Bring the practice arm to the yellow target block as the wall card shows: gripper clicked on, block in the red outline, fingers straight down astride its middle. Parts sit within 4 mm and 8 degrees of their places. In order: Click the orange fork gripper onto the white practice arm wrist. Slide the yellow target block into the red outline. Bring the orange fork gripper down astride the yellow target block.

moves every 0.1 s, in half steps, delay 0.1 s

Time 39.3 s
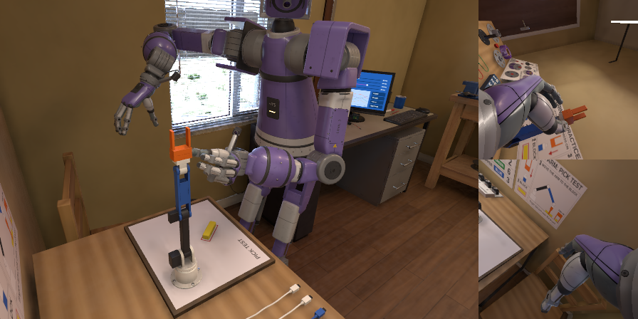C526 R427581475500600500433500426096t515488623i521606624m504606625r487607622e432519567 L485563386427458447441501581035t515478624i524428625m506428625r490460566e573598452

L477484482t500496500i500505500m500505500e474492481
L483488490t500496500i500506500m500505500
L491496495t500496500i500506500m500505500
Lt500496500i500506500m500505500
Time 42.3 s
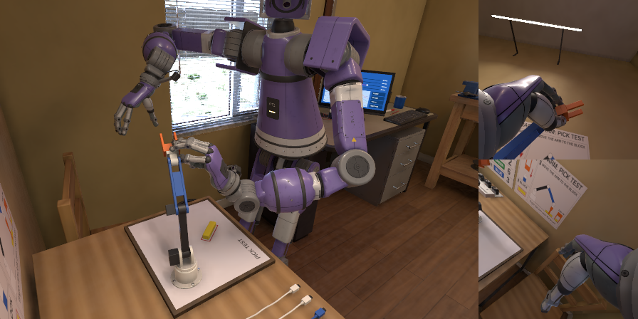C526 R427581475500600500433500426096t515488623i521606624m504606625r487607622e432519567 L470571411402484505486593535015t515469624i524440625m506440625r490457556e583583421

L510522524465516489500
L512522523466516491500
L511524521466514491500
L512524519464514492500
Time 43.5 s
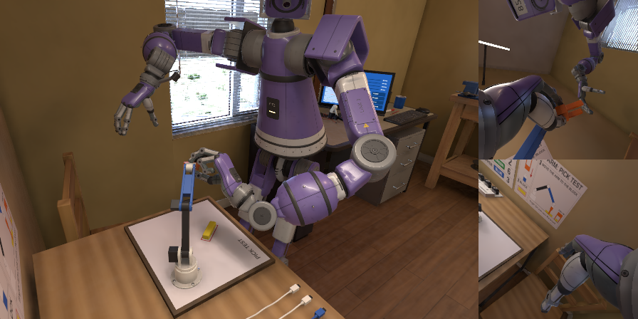C526 R427581475500600500433500426096t515488623i521606624m504606625r487607622e432519567 L479588423408515536500592462014t515469624i524440625m506440625r490457556e585570407

L520528507465514500500
L519526505463514501500
L519528503462514503500e495476485
L518528501462514503500
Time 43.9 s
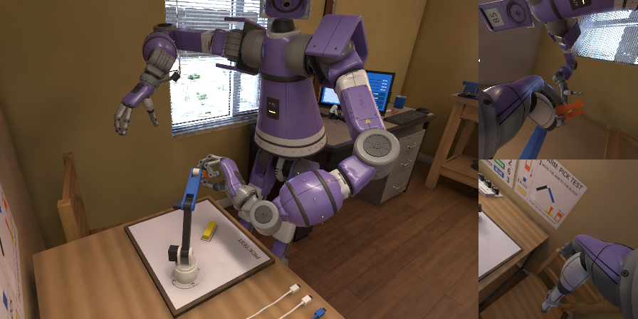C526 R427581475500600500433500426096t515488623i521606624m504606625r487607622e432519567 L483594425412526539495578438014t515469624i524440625m506440625r490457556e584566404

L517526499464512502500
L515526500465510504500
L515528500464510507500
L514528496461510506500
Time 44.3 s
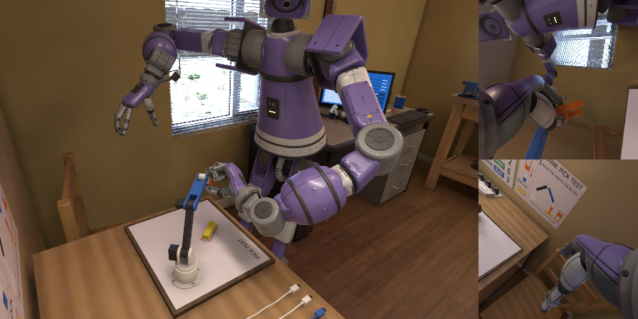C526 R427581475500600500433500426096t515488623i521606624m504606625r487607622e432519567 L487601425414534539487559420014t515469624i524440625m506440625r490457556e584562402

L513528494461510506500
L513528494462508508500
L509526496464506507500
L505526496464504507500
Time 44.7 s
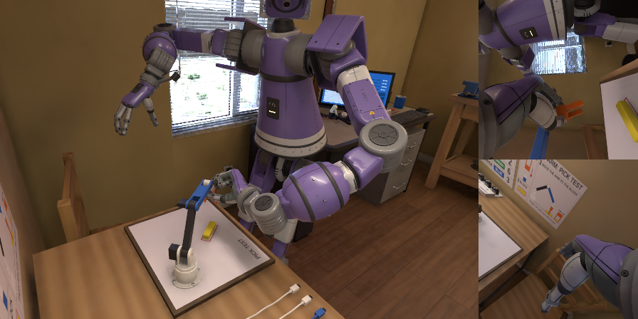C526 R427581475500600500433500426096t515488623i521606624m504606625r487607622e432519567 L490607424415539534478533408014t515469624i524440625m506440625r490457556e585559401

L500526496463502510500
L500526496466500508500t500478492
L501534497476500506500
L499542498486500504500
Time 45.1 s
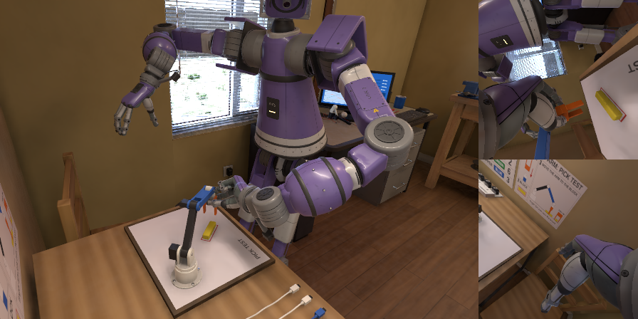C526 R427581475500600500433500426096t515488623i521606624m504606625r487607622e432519567 L491614422412542524476504403014t515469624i524440625m506440625r490457556e588558400

L500540500
L499528498
L500516500
hold
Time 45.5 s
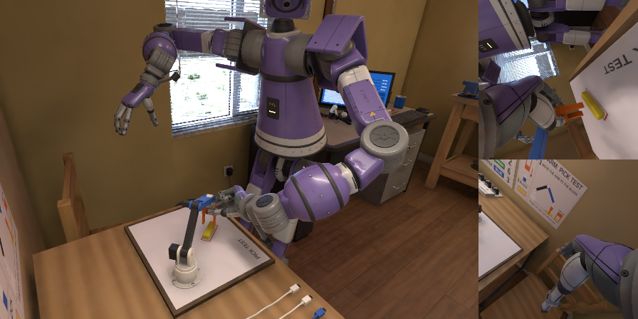C526 R427581475500600500433500426096t515488623i521606624m504606625r487607622e432519567 L491621422412542522475500403014t512468624i524440625m506438625r490457556e586560401

hold
hold
Lt504479493m500512495
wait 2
L500504500506502498500
L499508498514502496500t505479492
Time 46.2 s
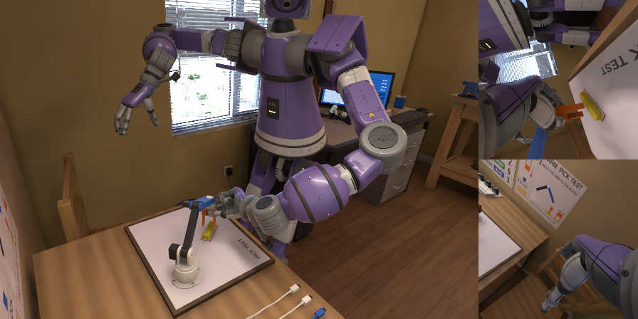C526 R427581475500600500433500426096t515488623i521606624m504606625r487607622e432519567 L491621422412542523475500403014t512469624i524440625m507438625r490457556e586561402

L499512498515500495500
L499512498514500496500
L501514497510500498500
L500516500506500498500t507479493m498514493
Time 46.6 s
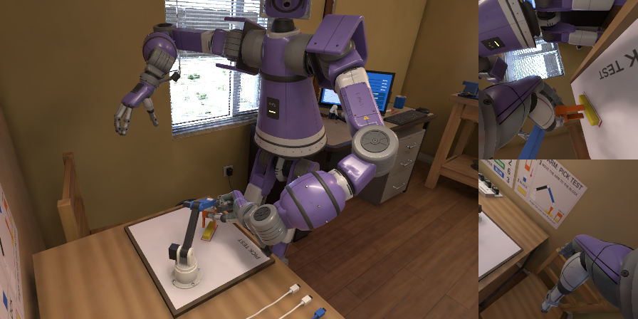C526 R427581475500600500433500426096t515488623i521606624m504606625r487607622e432519567 L491624422413542528475511404014t512468623i524440625m507438626r490457556e583563403

L500516500
L500514500
L500510500
hold
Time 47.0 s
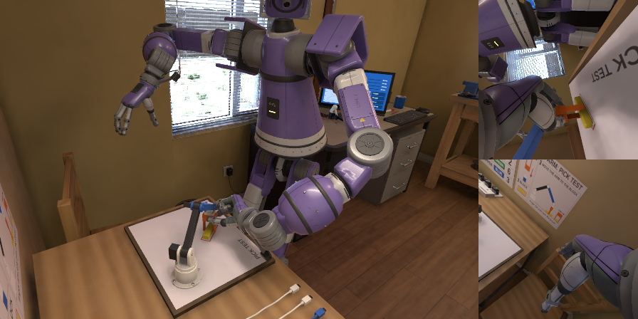C526 R427581475500600500433500426096t515488623i521606624m504606625r487607622e432519567 L491627422414542528475513404014t512468623i524440625m506438625r490457556e581565404

hold
L499500498
Lt508479493m500513494
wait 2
Lt504489497i499506498m499507497
Lt499500500i499500500m499500500
Lt500501500i500499500m499499500
Lt500502500i500499500m500499500
Lt501502500i500498500m500499500
Lt500503500i500498500m500498500
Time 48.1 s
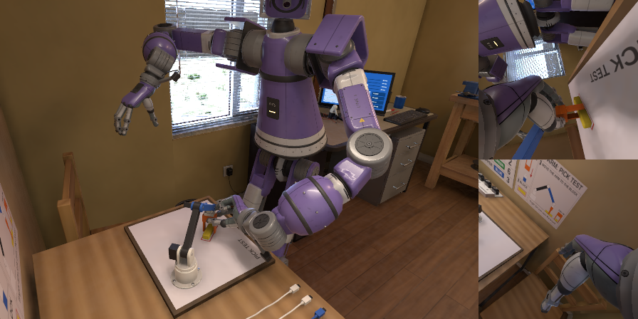C526 R427581475500600500433500426096t515488623i521606624m504606625r487607622e432519567 L491627422414542528475513404020t513471624i524438626m506435626r490457556e581565404

Lt501508500i500490499m500492499r500501504
Lt502512500i500486499m500487499r500502506
Li500488500m500490500r500503507
Lr500501505
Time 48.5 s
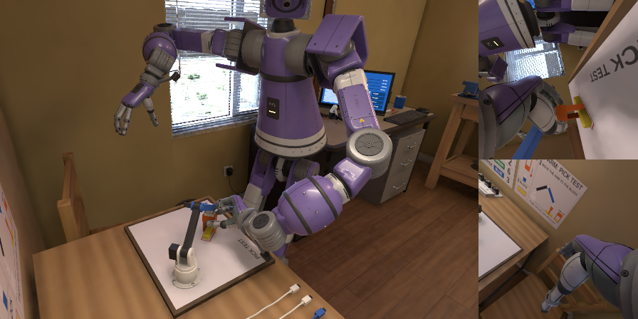C526 R427581475500600500433500426096t515488623i521606624m504606625r487607622e432519567 L491627422414542528475513404040t514480624i524426625m506425625r490459560e580565404

Lr500500504
Lt500501501
L510496498
L526488491r500500501
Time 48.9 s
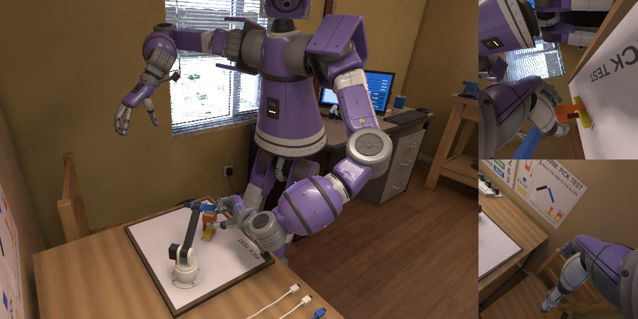C526 R427581475500600500433500426096t515488623i521606624m504606625r487607622e432519567 L491627422414542528475513404046t514484624i524423625m506423626r490460565e580565404

L542476486
L554464483
L559450481e557456486
L557434480
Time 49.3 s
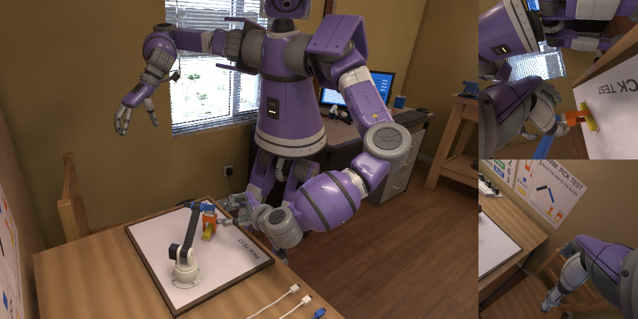C526 R427581475500600500433500426096t515488623i521606624m504606625r487607622e432519567 L500621419414542528475513404046t514484625i524423625m506423626r490460566e589561402

L549430483
L538440488
L529454492
L519468494
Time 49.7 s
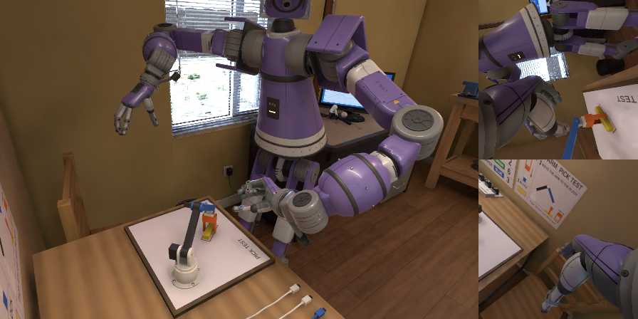C526 R427581475500600500433500426096t515488623i521606624m504606625r487607622e432519567 L511606415414542528475513404046t514484625i524423625m506423626r490460566e603549401

L511484495
hold
hold
hold
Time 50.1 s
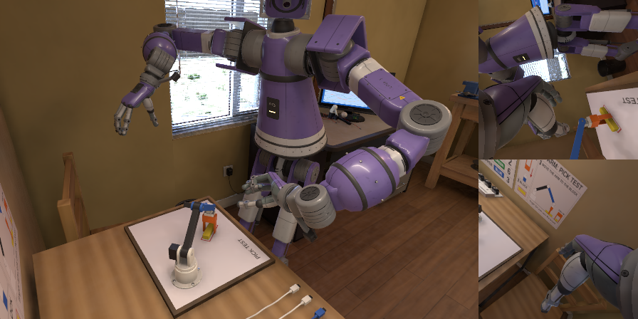C526 R427581475500600500433500426096t515488623i521606624m504606625r487607622e432519567 L512604415414542528475513404046t514484625i524423625m506423626r490460566e604548401

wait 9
L500498500
hold
L500500500
hold
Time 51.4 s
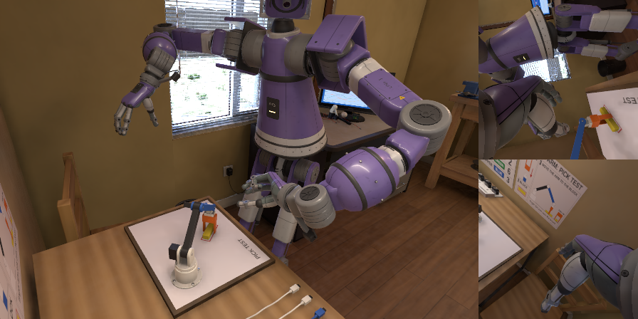C526 R427581475500600500433500426096t515488623i521606624m504606625r487607622e432519567 L512604415414542528475513404046t514484625i524423625m506423626r490460566e604548401

hold
hold
hold
hold
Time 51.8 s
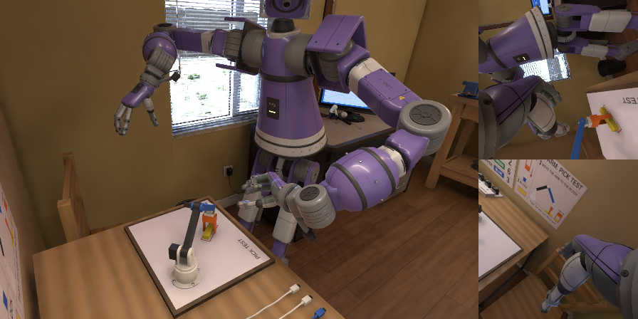C526 R427581475500600500433500426096t515488623i521606624m504606625r487607622e432519567 L512604415414542528475513404046t514484625i524423625m506423626r490460566e604548401

done
